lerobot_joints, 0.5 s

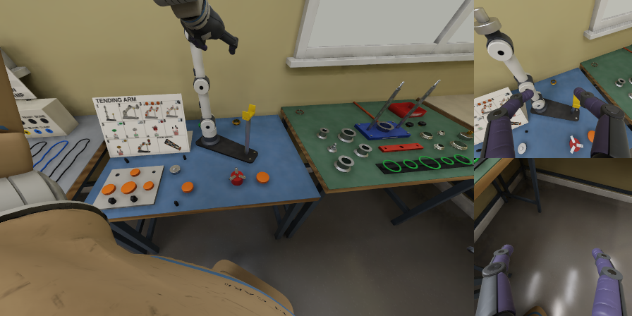R joints 80 71 -97 105 -59 -47 -114, 443 -540 121, 49 -43 -76, -64 -77 2, 126, tips 0 -74 146, 0 74 147. L joints 153 32 -127 105 -70 -7 -103, 538 338 494, 79 24 -56, 25 -97 -6, 66, tips 0 43 146, 0 -40 147. Torso joints 493. Base. Head 28 47. Camera 92 36 610, 60 32 -73, 47 -88 0
{"right_j1.pos": 79.8, "right_j2.pos": 70.6, "right_j3.pos": -96.5, "right_j4.pos": 105.2, "right_j5.pos": -59.2, "right_j6.pos": -47.1, "right_j7.pos": -114.1, "right_grip.pos": 100, "right_thumb_x.pos": 0.0, "right_thumb_y.pos": -74.5, "right_thumb_z.pos": 146.1, "right_index_x.pos": 0.0, "right_index_y.pos": 73.8, "right_index_z.pos": 146.7, "left_j1.pos": 153.2, "left_j2.pos": 32.0, "left_j3.pos": -127.0, "left_j4.pos": 105.4, "left_j5.pos": -69.7, "left_j6.pos": -7.0, "left_j7.pos": -102.5, "left_grip.pos": 52, "left_thumb_x.pos": 0.0, "left_thumb_y.pos": 42.7, "left_thumb_z.pos": 146.2, "left_index_x.pos": 0.0, "left_index_y.pos": -40.0, "left_index_z.pos": 146.6, "t1.pos": 493.1, "forward.pos": 0.0, "left.pos": 0.0, "turn_left.pos": 0.0, "pan.pos": 28.0, "tilt.pos": 46.9}

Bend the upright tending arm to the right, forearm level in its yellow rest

{"right_j1.pos": 79.7, "right_j2.pos": 70.6, "right_j3.pos": -96.6, "right_j4.pos": 105.1, "right_j5.pos": -59.1, "right_j6.pos": -47.1, "right_j7.pos": -114.1, "right_grip.pos": 100, "right_thumb_x.pos": 0.0, "right_thumb_y.pos": -74.4, "right_thumb_z.pos": 146.1, "right_index_x.pos": 0.0, "right_index_y.pos": 73.6, "right_index_z.pos": 146.8, "left_j1.pos": 146.4, "left_j2.pos": 42.0, "left_j3.pos": -126.4, "left_j4.pos": 101.5, "left_j5.pos": -68.5, "left_j6.pos": -33.9, "left_j7.pos": -107.6, "left_grip.pos": 52, "left_thumb_x.pos": 0.0, "left_thumb_y.pos": 42.2, "left_thumb_z.pos": 146.2, "left_index_x.pos": 0.0, "left_index_y.pos": -40.8, "left_index_z.pos": 146.7, "t1.pos": 493.8, "forward.pos": 0.0, "left.pos": 0.0, "turn_left.pos": 0.0, "pan.pos": 27.9, "tilt.pos": 47.0}
